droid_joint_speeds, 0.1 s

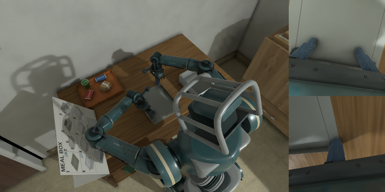R joints 85 12 -92 49 -81 91 -54, 566 -90 16, -19 9 -98, 98 3 -19, 0. L joints 87 38 -99 103 -83 57 -28, 447 55 15, 1 -42 -91, -100 -1 0, 100. Torso joints 299. Base. Camera -115 317 1075, 51 -22 -83, -50 -86 -8

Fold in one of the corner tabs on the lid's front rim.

[0.12, -0.10, -0.25, 0.37, -0.25, 0.11, 0.49, 1.00, 0.00, 0.00, 0.00, 0.00, 0.00, 0.00, 0.01, 0.09, 0.000, 0.000, 0.000, 0.00]
